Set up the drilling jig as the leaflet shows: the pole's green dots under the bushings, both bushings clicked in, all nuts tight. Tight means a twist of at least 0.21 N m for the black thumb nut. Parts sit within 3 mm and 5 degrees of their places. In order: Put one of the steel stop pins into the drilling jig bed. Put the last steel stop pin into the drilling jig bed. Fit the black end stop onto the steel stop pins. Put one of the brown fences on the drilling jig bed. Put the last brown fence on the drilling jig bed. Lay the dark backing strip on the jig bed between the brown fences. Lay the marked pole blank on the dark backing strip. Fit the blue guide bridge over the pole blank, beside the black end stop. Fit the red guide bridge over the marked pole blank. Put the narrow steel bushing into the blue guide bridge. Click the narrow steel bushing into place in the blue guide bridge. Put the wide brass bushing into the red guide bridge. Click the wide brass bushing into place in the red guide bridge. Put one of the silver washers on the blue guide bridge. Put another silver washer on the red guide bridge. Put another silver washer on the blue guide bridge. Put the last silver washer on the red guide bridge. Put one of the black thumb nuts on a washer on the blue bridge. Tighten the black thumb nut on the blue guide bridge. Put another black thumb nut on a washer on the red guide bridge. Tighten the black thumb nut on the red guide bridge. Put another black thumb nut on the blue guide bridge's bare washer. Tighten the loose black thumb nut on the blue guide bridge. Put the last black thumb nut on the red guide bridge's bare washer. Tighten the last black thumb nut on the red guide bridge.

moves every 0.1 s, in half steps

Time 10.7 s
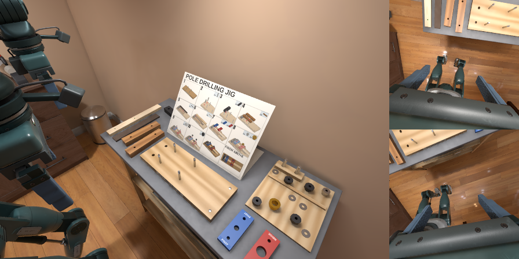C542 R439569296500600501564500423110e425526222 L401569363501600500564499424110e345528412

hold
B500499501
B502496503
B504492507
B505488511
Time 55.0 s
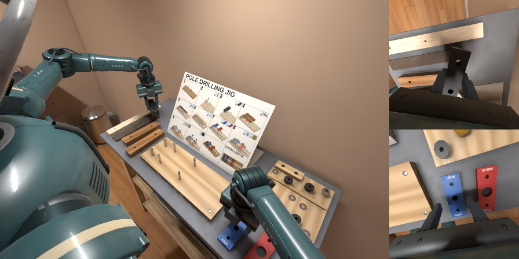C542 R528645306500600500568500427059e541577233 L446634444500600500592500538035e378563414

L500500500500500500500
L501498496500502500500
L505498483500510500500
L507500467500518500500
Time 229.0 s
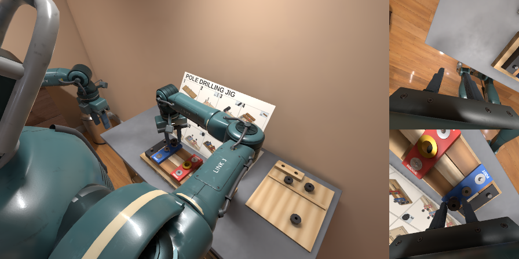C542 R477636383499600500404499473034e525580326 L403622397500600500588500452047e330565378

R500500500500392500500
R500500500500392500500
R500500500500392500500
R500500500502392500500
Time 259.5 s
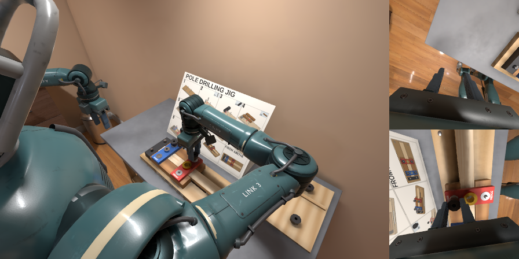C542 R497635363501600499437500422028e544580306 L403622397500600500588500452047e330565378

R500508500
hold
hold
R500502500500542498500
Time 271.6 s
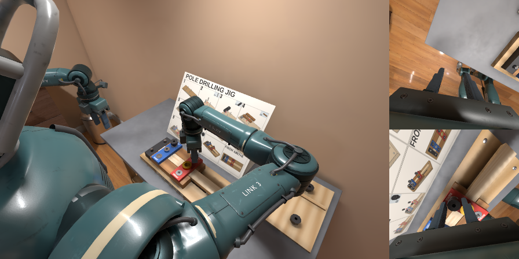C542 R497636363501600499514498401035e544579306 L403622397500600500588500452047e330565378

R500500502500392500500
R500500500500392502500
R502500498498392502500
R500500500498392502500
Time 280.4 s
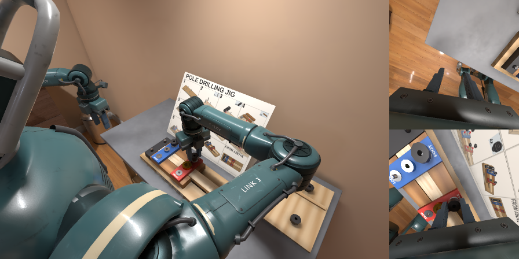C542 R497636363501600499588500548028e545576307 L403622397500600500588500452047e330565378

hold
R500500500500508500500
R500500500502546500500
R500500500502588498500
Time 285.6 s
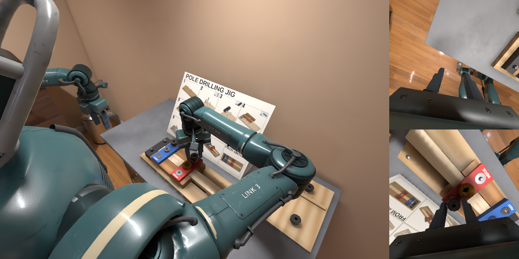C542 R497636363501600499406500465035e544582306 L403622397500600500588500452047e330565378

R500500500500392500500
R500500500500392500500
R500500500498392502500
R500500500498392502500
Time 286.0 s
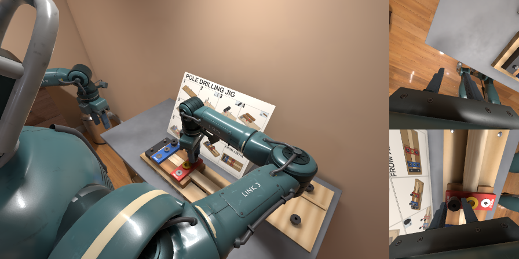C542 R498636363501600499463499407035e544580306 L403622397500600500588500452047e330565378

R500500500498392502500
R500500500500392502500
R500500500500392502500
R500500500498394500500
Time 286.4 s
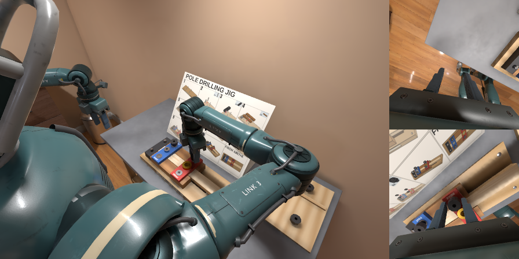C542 R498636363501600499543499410035e545579306 L403622397500600500588500452047e330565378

R500500500498392500500
R500500500500392502500
R500500500500392502500
R500500500498392500500
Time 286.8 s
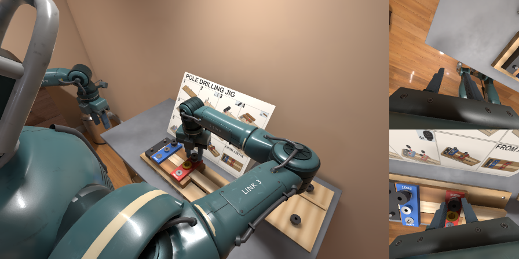C542 R497636363501600499596499471035e545577306 L403622397500600500588500452047e330565378

R500500500498392500500
R500500500498392502500e502486500
R500500500498400502500
R500500500500438500500
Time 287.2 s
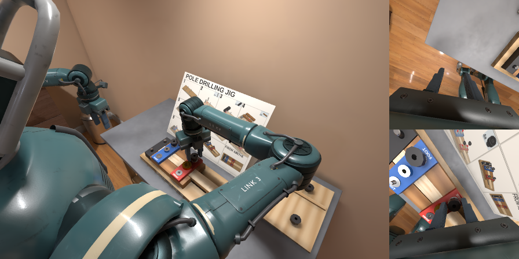C542 R497636363501600499590500544035e545575307 L403622397500600500588500452047e330565378

hold
R500500500500498500500
hold
R500500500500500500465
hold
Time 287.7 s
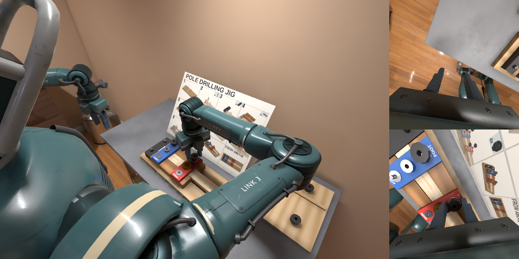C542 R497636363501600499588500548035e545575307 L403622397500600500588500452047e330565378

hold
hold
R500500500500508500500
R500500500500546500500
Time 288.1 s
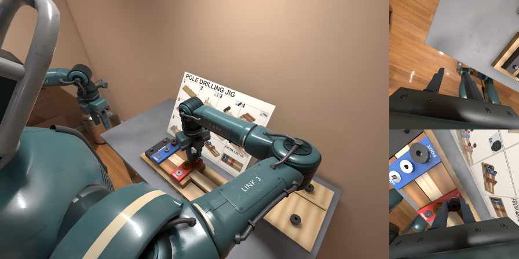C542 R497636363501600499589499546029e545575307 L403622397500600500588500452047e330565378

R500500500500586500500
R500500500502602500500
R500500500502604498500
R500500500502604498500
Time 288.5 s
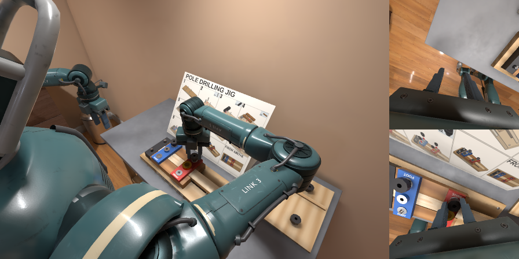C542 R498636363500600499597499476029e545577307 L403622397500600500588500452047e330565378

R498500500500606498500
R498500500500606498500
R498500500500606498500
R498500500500606498500
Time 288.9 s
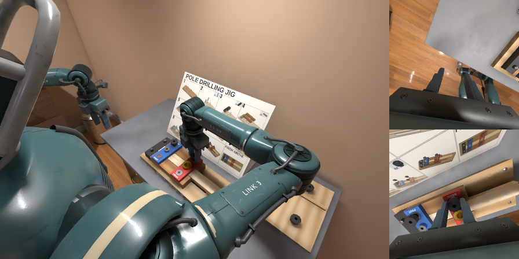C542 R498636363500600499549499413029e545578306 L403622397500600500588500452047e330565378

R498500500500606498500
R498500500500604498500
R498500500500606498500
R498500502500606498500e497500504
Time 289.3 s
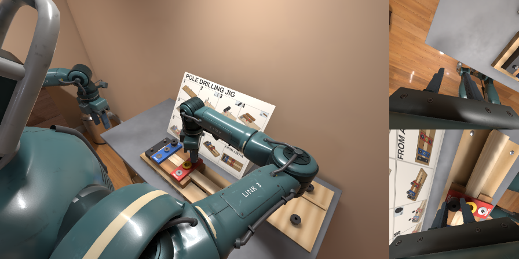C542 R498636363501600499470499404029e545580306 L403622397500600500588500452047e330565378

R498500502500606498500
R498498502502604498500
R498498502502606498500
R498498502502606498500
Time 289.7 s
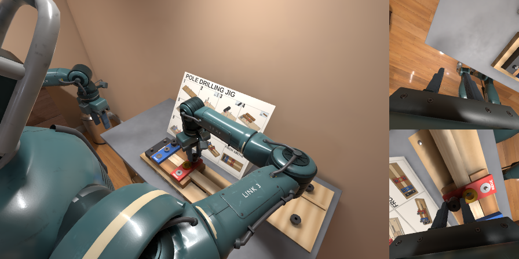C542 R498636363500600498410499455029e544581306 L403622397500600500588500452047e330565378

R498498502502606498500
R500498502503604496500
R500498502503606496500
R500498502503606496500
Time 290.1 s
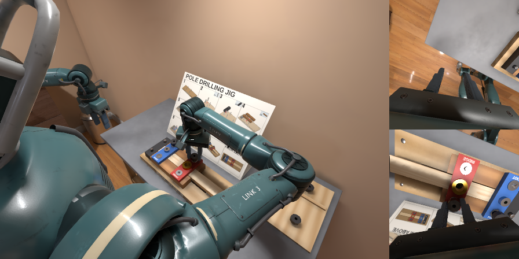C542 R498636363500600498406501534029e544584306 L403622397500600500588500452047e330565378

R500498502503606496500
R500498502500606498500
R500498502500606498500
R500498502500606498500
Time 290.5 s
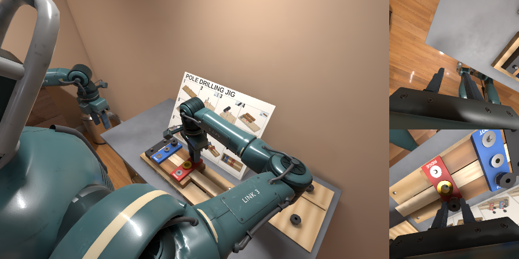C542 R497637363501600499460501592029e543587305 L403622397500600500588500452047e330565378

R500498502500606498500e498504502
R500500502502606498500
R500500502502600498500
R500500502500564500500
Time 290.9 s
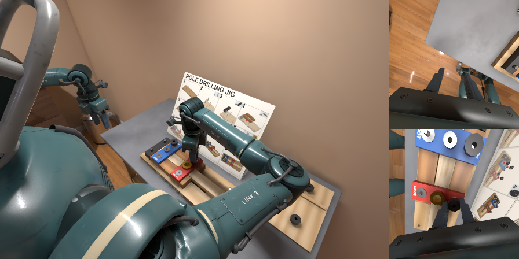C542 R498637363501600499536501593027e543588305 L403622397500600500588500452047e330565378

R500500502500524500500
hold
hold
R500500502500504500511
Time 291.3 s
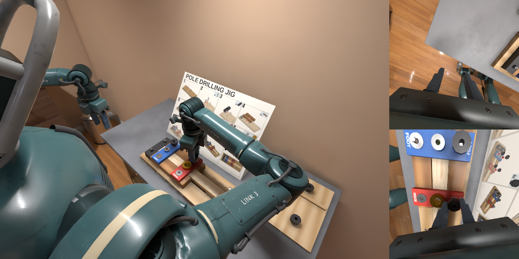C542 R497637363501600498544501590027e543589305 L403622397500600500588500452047e330565378

hold
hold
hold
hold
hold
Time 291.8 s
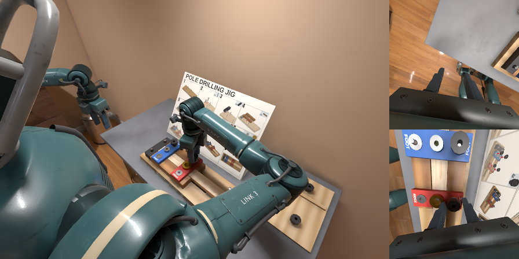C542 R497636363501600499545501589038e543589306 L403622397500600500588500452047e330565378

R502472498
R507446495500498500505
R520448485500488500500
R532464476500478500500
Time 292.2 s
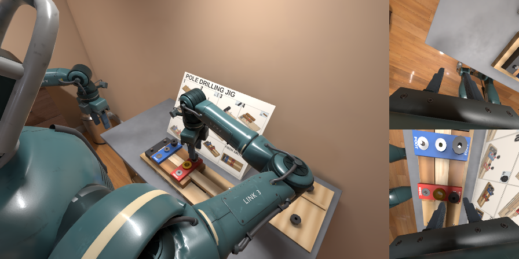C542 R499628362501600499542501591043e545585304 L403622397500600500588500452047e330565378

R543484472500470500500
R547500469500464500500
R550510465500462500500
R550512465500464500500
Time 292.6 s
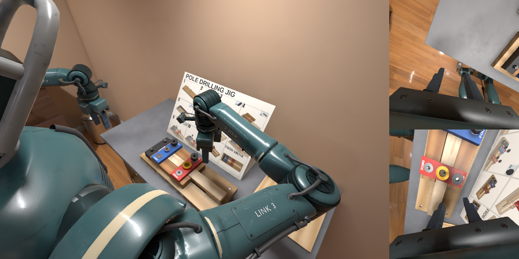C542 R510627355501600500517500599043e551583294 L403622397500600500588500452047e330565378

R550514465500464500500
R552512465500464500500
R552512465498462500500
R552512465498462500500
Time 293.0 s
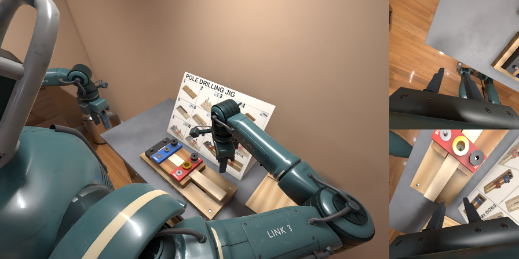C542 R521629347501600500489500599043e555583281 L403622397500600500588500452047e330565378

R552512465500464500500
R550512465500464500500
R550512465500464500500
R552514465500464500500
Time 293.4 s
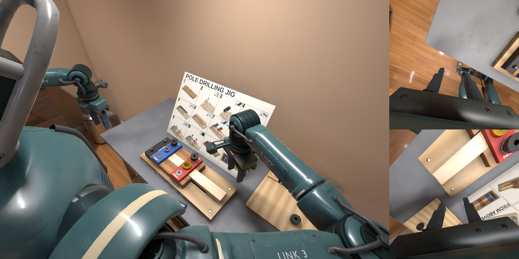C542 R531632340501600500465501594043e557581269 L403622397500600500588500452047e330565378

R551512467500462500500
R552512465500462500500
R552512465500464500500
R552512465500464500500
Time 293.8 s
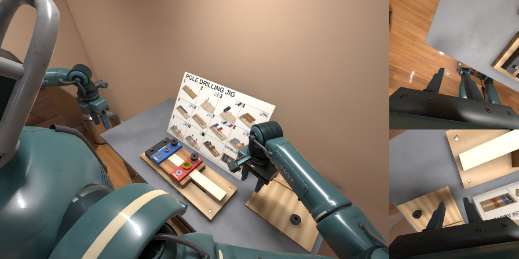C542 R544635331501600500437500578043e557579257 L403622397500600500588500452047e330565378

R551512467500464500500
R552512465500462500500
R552512465500462500500
R552512465500464500500
